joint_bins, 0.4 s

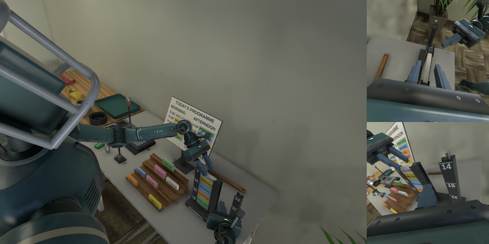R joints 15 13 -11 90 -107 51 -47, 556 -83 197, 56 78 -28, 76 -62 -20, 0. L joints 49 23 -40 80 -105 72 -41, 575 52 250, 21 -68 -70, -96 -29 0, 34. Torso joints 485. Base. Camera 135 -445 897, 44 72 -54, 87 -48 6

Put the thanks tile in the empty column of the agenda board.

128 128 128 128 128 128 128 2 124 163 136 165 141 151 141 78 128 128 128 128
